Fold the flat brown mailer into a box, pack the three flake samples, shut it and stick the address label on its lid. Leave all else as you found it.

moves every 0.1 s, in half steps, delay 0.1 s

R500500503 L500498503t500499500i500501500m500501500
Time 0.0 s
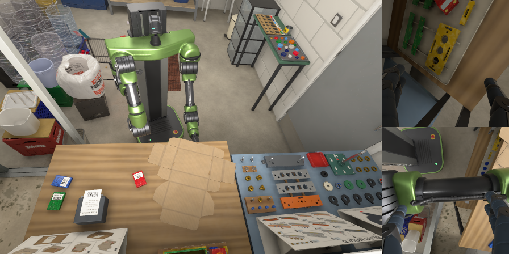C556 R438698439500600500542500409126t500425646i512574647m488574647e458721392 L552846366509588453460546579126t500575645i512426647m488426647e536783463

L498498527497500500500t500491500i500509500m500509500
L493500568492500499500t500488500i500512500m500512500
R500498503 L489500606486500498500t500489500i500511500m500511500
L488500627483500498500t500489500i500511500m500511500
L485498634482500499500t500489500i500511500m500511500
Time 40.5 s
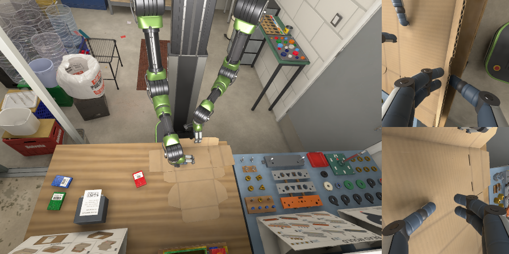C556 R531756358565573520575434502029t500477645i512523647m488523647e481674425 L542749396508590457483543588015t500517645i512485646m488483647e582681480

Rt500499500 L509456536479526498500t500507500
R501514504t500496501 L522476526484538502500i500496500
Rt500493502 L532492516485550504500
Rt500491503 L536498511486554505500t500501500
Rt500489504 L537500512488556504500
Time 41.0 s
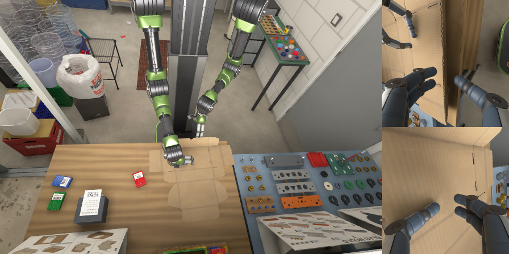C556 R530758358564574520575434502023t500483643i512523647m488523647e481674424 L545744401494584446506554584029t500524645i512477647m488477647e589679492

Rt500488504 L537502512488556504500
Rt500487504 L537502512488556504500
Rt500486504 L537502512487556502500
Rt500484504 L536502511485556504500
Rt500483504 L536502511485556504500
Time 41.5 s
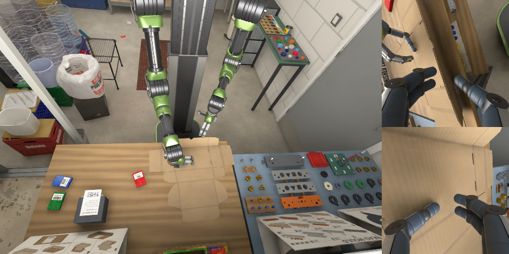C556 R530758358564574520575434502024t500482644i512523647m488523647e481674424 L552744404469579447535562570030t500524645i512477647m488477647e587676503

Rt500482505 L537502510486556505500
Rt500481505 L537504510486556505500
Rt500480505 L538506507486556505500
Rt500480504 L538510507486556505500
Rt500479504 L536514505486556508500
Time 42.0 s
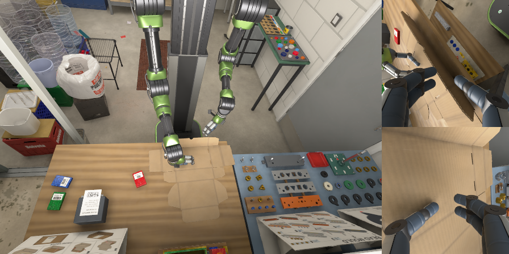C556 R530757358565574520575434502025t500480645i512523647m488523647e481674424 L559745406446572456556569545030t500524645i512477647m488477647e578675506

Rt500478504 L538518504486554511500
L538522501485554514500
Rt500477504 L538526501484554515500
Rt500476504 L539530498483552518500
Rt500475503 L536532498483550518500
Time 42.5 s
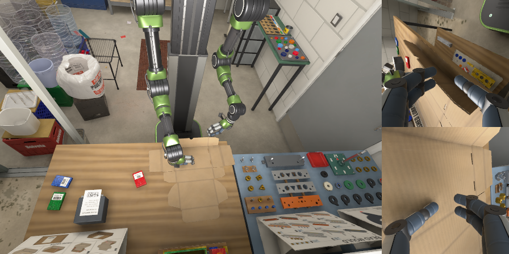C556 R530757358565574520575434502026t500480645i512523647m488523647e481674424 L567749406426561473560579515030t500524645i512477647m488477647e570678497

L526524498488536514500
Rt500474503
Rt500474503
Rt500473503
Rt500473503
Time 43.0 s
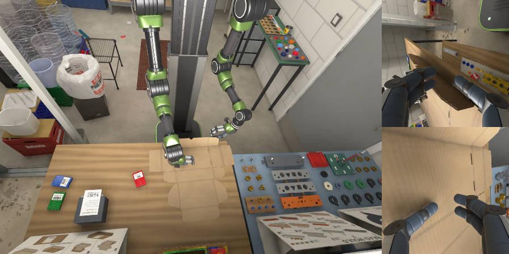C556 R531757358565574520575434502027t500479645i512523647m488523647e481674424 L570752407418555482556583501030t500524645i512477647m488477647e571679490

Rt500472503
hold
Rt500471503
L498500497
Rt500471503
Rt500470503
hold
Rt500469503
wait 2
L511494484502500499500
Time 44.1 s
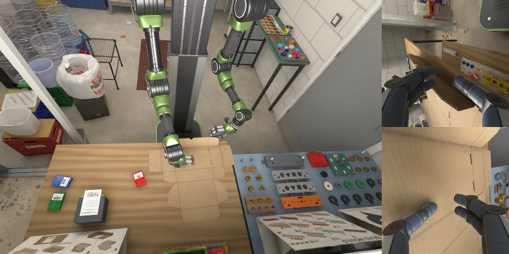C556 R531757358565574520575434502028t500478645i512523647m488523647e481674424 L570752406419555483556583501030t500524645i512477647m488477647e571679490

L520488467
Rt500469502 L524480449
L518474437
Rt500468502 L507470430
L493472428
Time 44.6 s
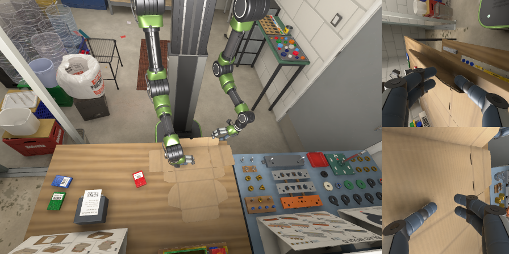C556 R531756358565574520575434502028t500477645i512523647m488523647e481674424 L573750400419556483556583502030t500524645i512477647m488476647e573680484

L475474434
L460476440
Rt500468502 L444478452
L434484465
L426490481t500498500
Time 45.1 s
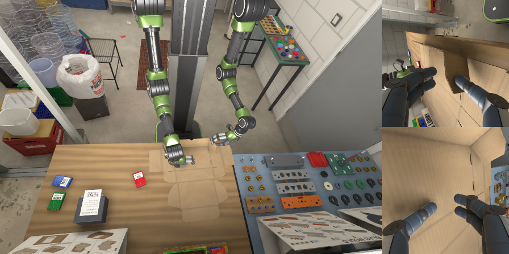C556 R531756358565574520575434502028t500477645i512523647m488523647e481674424 L568744387419556483557582502031t500525646i512477647m488476647e577681476

L423498498
L425506514
L429514528
Rt500467502 L437522540
L448528547
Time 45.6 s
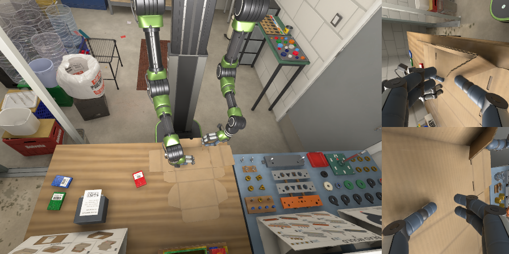C556 R531756358565574520575434502028t500477645i512523647m488523647e481674424 L552744388419556483557582502030t500524646i512477647m488476647e578681481

L466522535
L486512515
L514492485
L539478458
L563472450t500501500
